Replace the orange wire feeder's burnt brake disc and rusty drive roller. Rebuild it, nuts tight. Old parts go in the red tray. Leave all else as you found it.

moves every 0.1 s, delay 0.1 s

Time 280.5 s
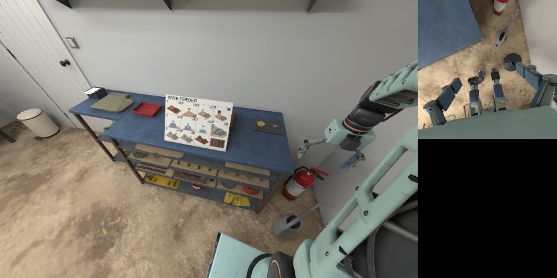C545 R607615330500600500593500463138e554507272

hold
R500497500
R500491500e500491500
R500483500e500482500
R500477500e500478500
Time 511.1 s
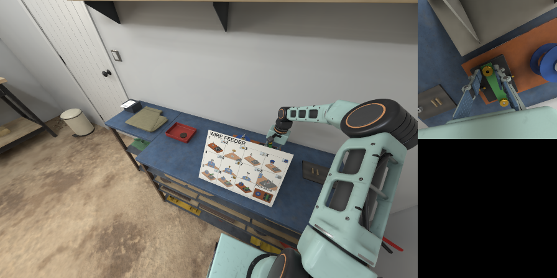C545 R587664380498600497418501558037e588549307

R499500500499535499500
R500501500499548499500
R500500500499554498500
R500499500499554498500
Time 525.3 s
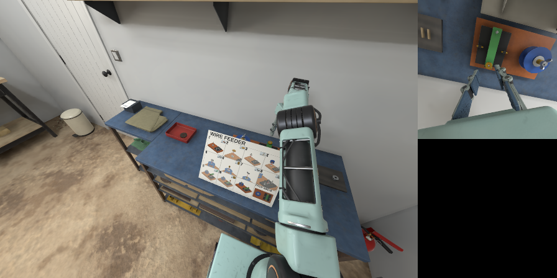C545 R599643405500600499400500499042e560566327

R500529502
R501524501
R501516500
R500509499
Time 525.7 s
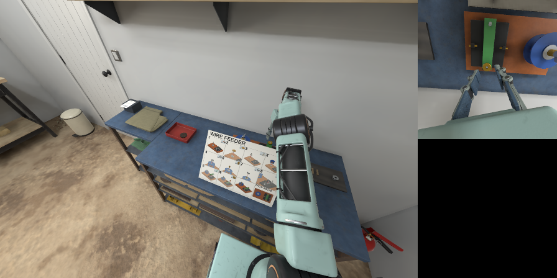C545 R599657407500600500400500508042e561573329

R500503501
hold
R500501500
hold
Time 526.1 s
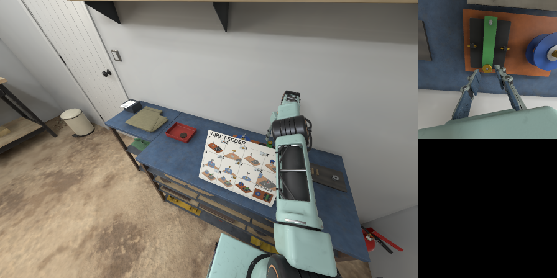C545 R599658407500600500400500508042e561573329

hold
hold
R500504500
R500508501
R500513501
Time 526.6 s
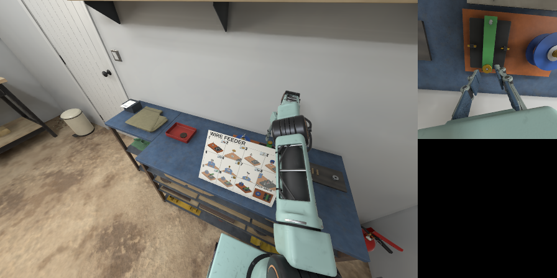C545 R599659407501600500400501508042e561573329

R501514501
R500512500
R500507500
hold
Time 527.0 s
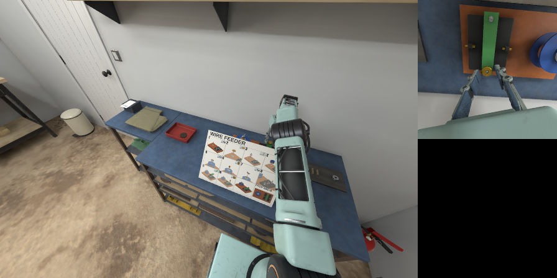C545 R599664407501600500400500508042e561577330

hold
hold
R500500500500500501460
R500500500500500501460
R500500500500500500460
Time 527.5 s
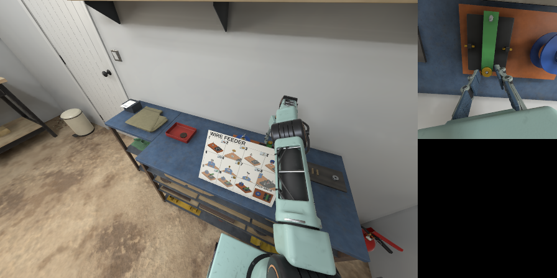C545 R599665407500600500400500508035e562577330

hold
R499500500
hold
R499500500500495500500
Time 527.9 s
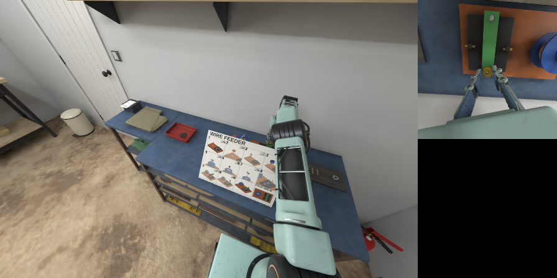C545 R599665407500600500400500508026e562577330

R499500500500486500500
R499500500500472500500
R499500500500458500500
R499500500500448500500
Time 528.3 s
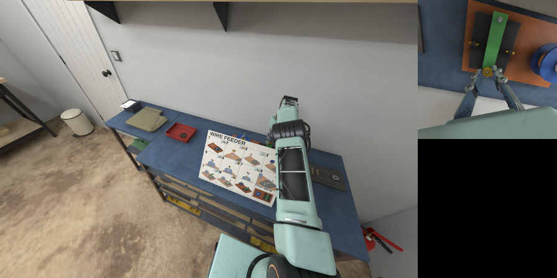C545 R599665407500600500402500478026e562577329

R500500500500444500500
R500500500500445500500
R500500501500446500500
R500500501500446500500
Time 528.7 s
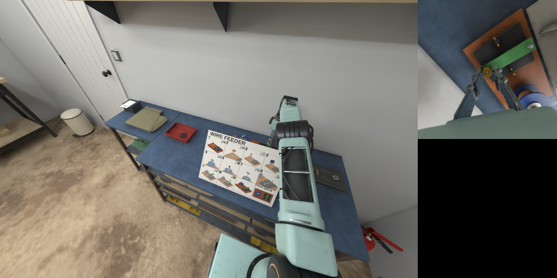C545 R599665407500600500451500413026e564577329

R500500501500445500500
R500500501500445500500
R500500501500445500500
R500500501501446500500
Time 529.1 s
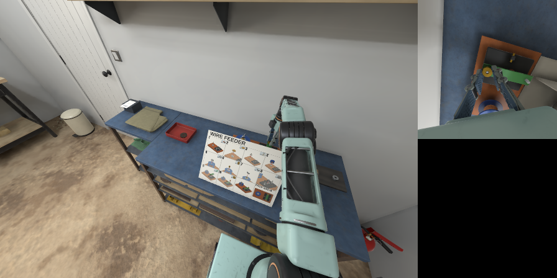C545 R599665407500600499522500402026e566576328

R500500501501445500500
R500500501500445500500
R500500502500445500500
R500500502501446500500
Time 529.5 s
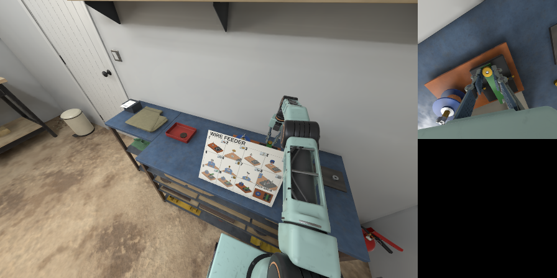C545 R599665407500600499591500460026e568576328

R500500502501445500500
R500500502501445500500
R500499502500444500500e501500499
R500499502500446500500
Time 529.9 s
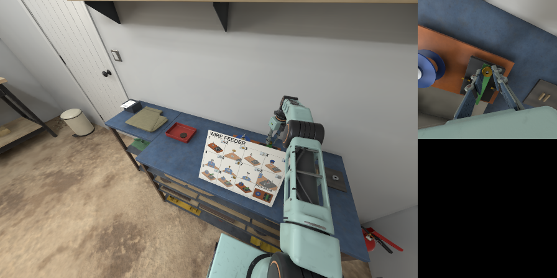C545 R599665407500600500595500532026e570575327

R500499502501446500500
R500499501501446500500
R500499501501445500500
R500499501501444500500
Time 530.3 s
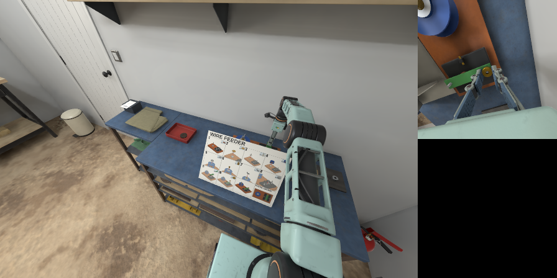C545 R599666407500600499531501595026e571576326

R500499501501446500500
R500499501501446500500
R500499501500445500500
R500499501500452500500
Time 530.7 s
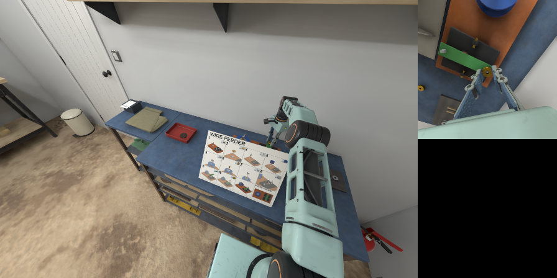C545 R599666407500600499450500587026e573576326

R500499500501466500500
R500500500501481500500
R500500500500493500500
R500500500500498500500
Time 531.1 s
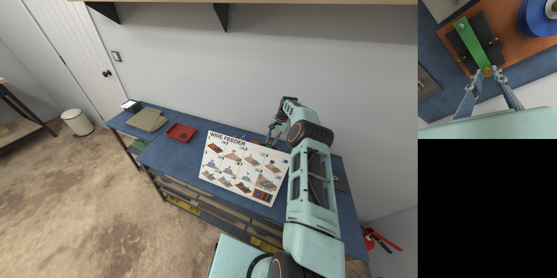C545 R599666407500600500418500558026e574575325

hold
hold
R500500500500500500511
hold
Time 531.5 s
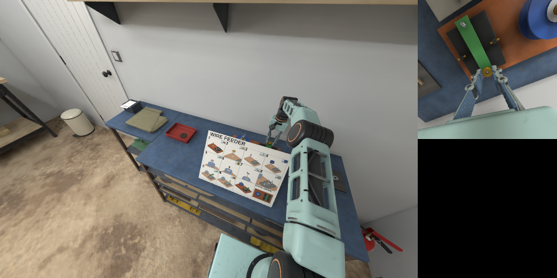C545 R599666407500600500417500556027e574576325

hold
R500500500
R500500500500505500500
R500500500500514500500
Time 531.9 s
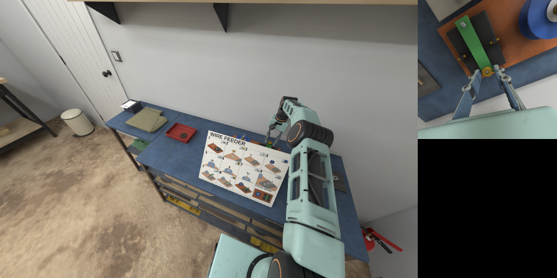C545 R599666407500600500418500557037e574576325

R500500500500527500500
R500500500500542500500
R500500500500552501500
R500500500500555501500
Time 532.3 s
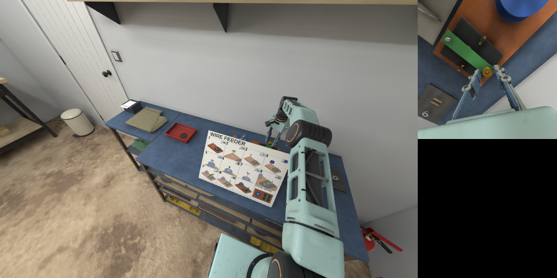C545 R599666407500600500456500590037e573576326

R500500500500554500500
R500500500500554500500
R500500500500555500500
R500500500500555500500
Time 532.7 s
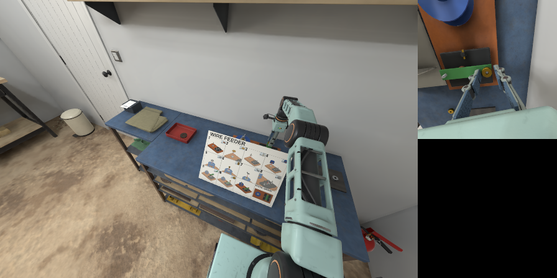C545 R599666407500600500537500593037e571575326

R499500500500555500500
R499500500500555501500
R500500500500555501500
R500500500500555500500
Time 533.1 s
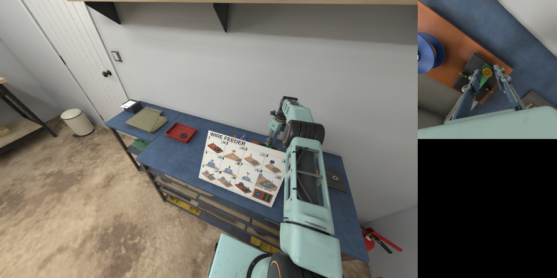C545 R599666407500600500593500536037e569575327

R500500500500555500500
R500500500500554500500
R501500500500555500500
R500500500500555501500
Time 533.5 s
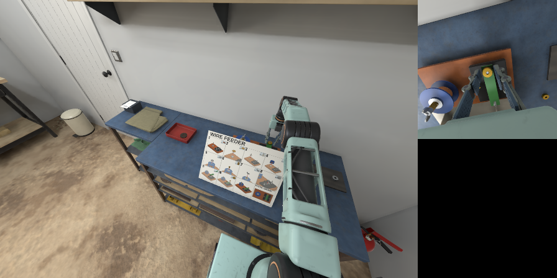C545 R599666407500600500589500454037e568575328

R499500500500555501500e493504502
R499500500500555500500
R499500500500554500500
R501500500500555500500
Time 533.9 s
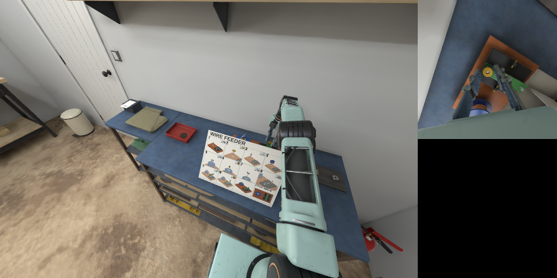C545 R598665407500600500515500401037e565576329

R501501500500554500500
R500500501500554500500
R499499500500555500500
R500500500500554500500
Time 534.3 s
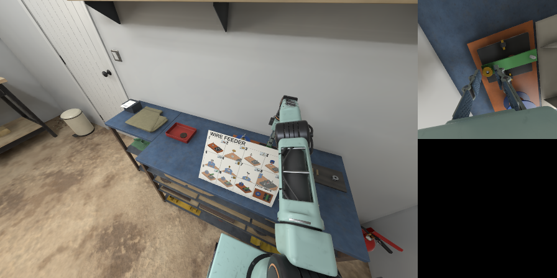C545 R599665407500600500437500422037e563577329

R500500500500555500500
R500501500501554500500
R500501500501548500500
R500500500500534500500
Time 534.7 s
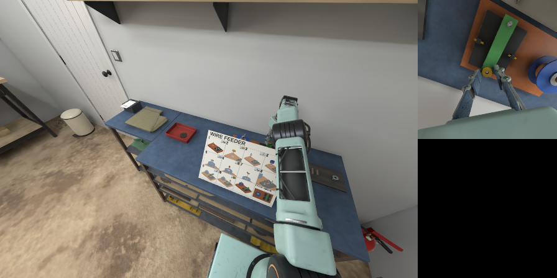C545 R599665407500600500401500490037e562577330

R500500500500520500500
hold
hold
hold
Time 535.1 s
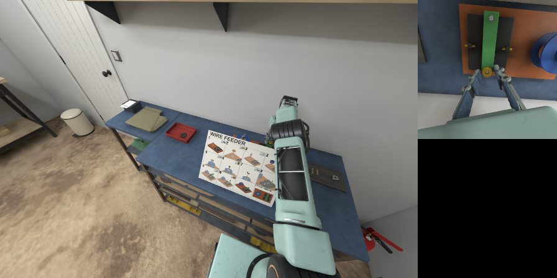C545 R599665407500600500400500508037e561577330

R500500500500500500463
hold
hold
hold
hold
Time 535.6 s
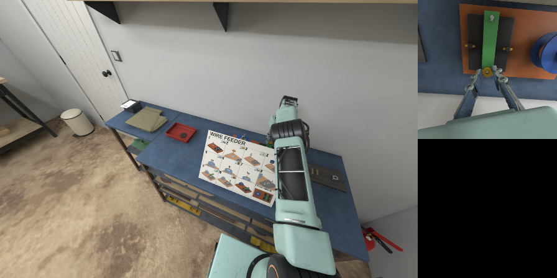C545 R599665407501600500400501508026e561577330

hold
R499500500500498501500
R499500500500491501500
R499500500500481500500
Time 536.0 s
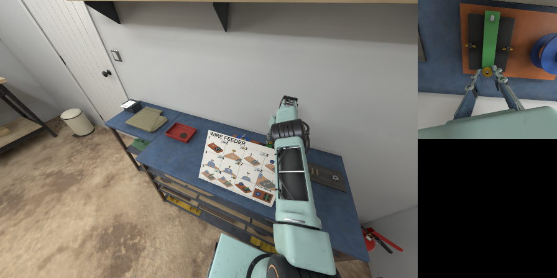C545 R599665407500600500400500505026e561577330

R499500500500465500500
R499500500499452500500
R500500500499446500500
R500500500500446500500
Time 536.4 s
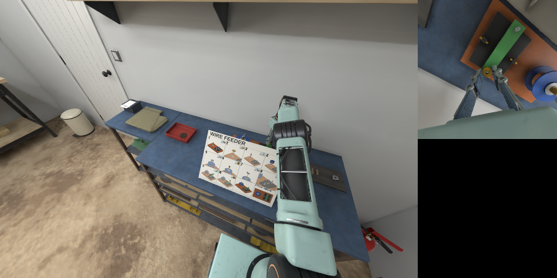C545 R599665407501600500414500449026e562577329

R500499500500445500500
R500499501500445500500
R500499501500445500500
R500499501500445500500
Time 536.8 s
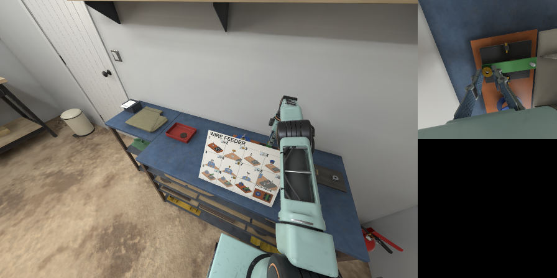C545 R599665407501600500479500402026e564576329

R501499501500445500500
R501499501500445500500
R501499501500445500500
R500499501500445500500
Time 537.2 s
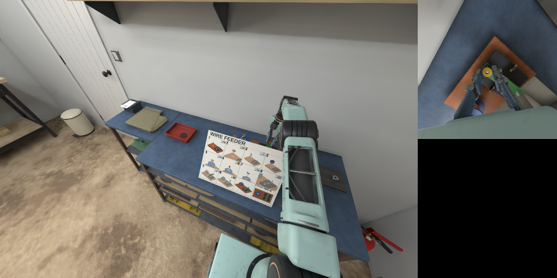C545 R599665407500600500559500419026e566575328

R500499502500445500500
R500499502500444499500
R500499502501446499500
R500499502501446500500e500499500
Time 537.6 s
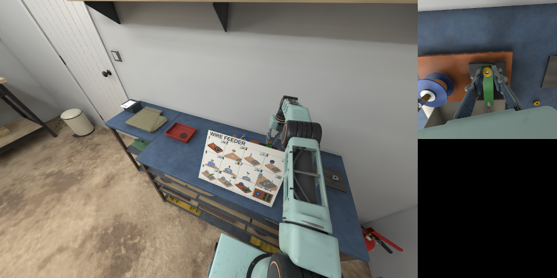C545 R598665407500600499600500490026e568575327

R500499502500445500500
R500499502500445499500
R500499502501446500500
R500499502501446500500
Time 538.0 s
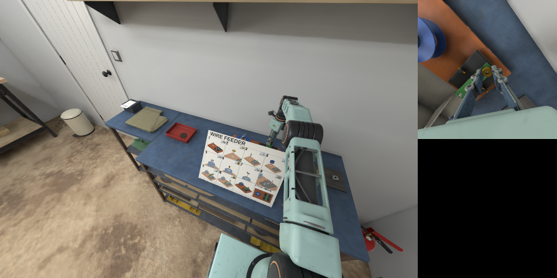C545 R599665407500600499574500567026e569576327

R500499501501444500500
R500499501501445500500
R500499501501445500500
R500499501500445500500
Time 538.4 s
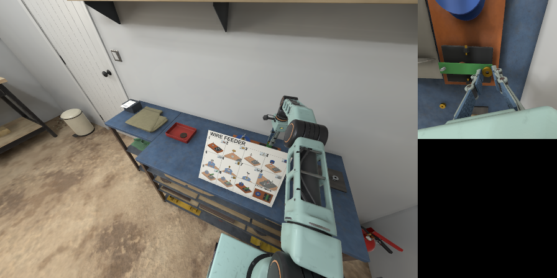C545 R599665407500600499501501600026e571575326

R500499501500445500500
R500499501501448500500
R500499500501459500500
R500499500500472500500
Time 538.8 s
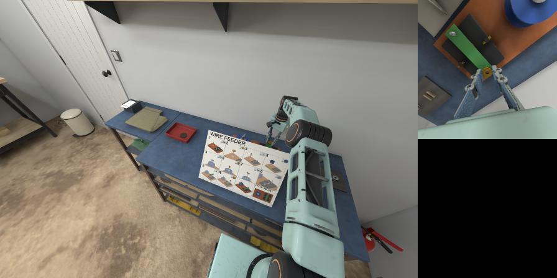C545 R599665407500600500429500570026e573575326

R500499500500487500500
hold
hold
R500499500500500500511
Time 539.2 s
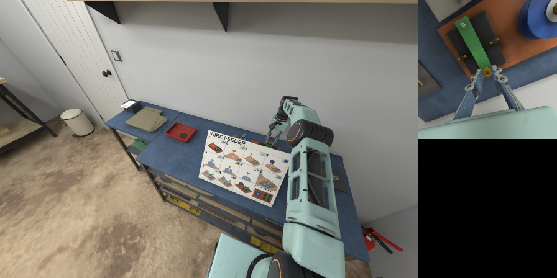C545 R599665407500600500418500557026e573575325

hold
R500500500
hold
R500501500500501500500
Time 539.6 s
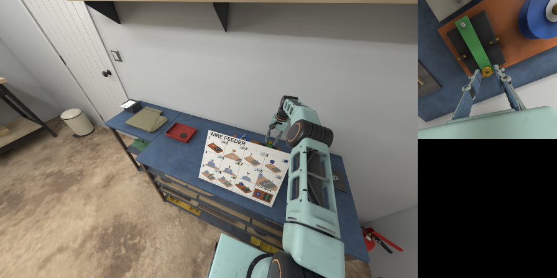C545 R599665407500600500418500557037e573575325

R500500500500509500500
R500500500500520500500
R500500500500535500500
R500500500500548500500
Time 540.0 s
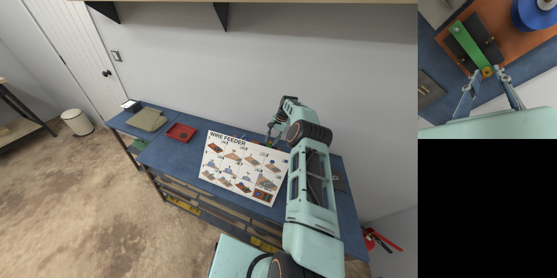C545 R599665407500600500439500579037e573575326

R500500500500553501500
R500500500500554501500
R500500500500556500500
R499500500500556500500
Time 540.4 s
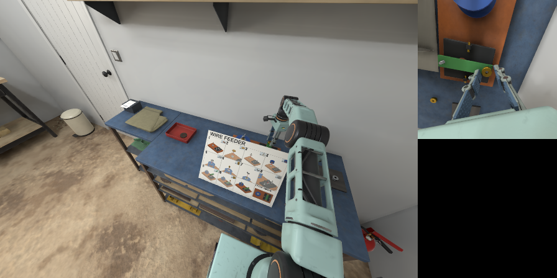C545 R599665407500600500506500600037e572576326

R500500500500554500500
R500500500500554500500
R499500500500554500500
R500500500500555501500
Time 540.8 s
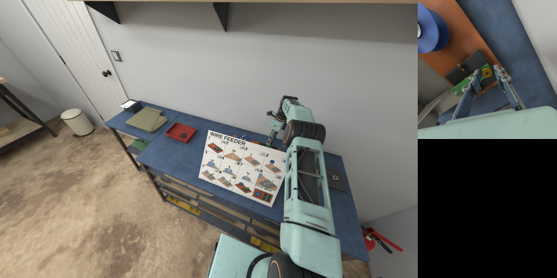C545 R599665407500600500578500563037e570575327

R500500500500555501500
R500500500500554500500
R499500500500554500500
R500500499500555500500
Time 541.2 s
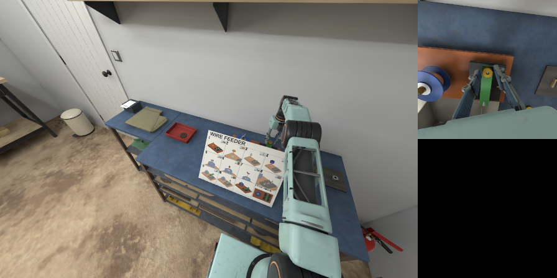C545 R599665408500600500596500473037e568575328

R500500499500554500500
R500500500500555501500
R500500501500555501500
R500501500500554500500
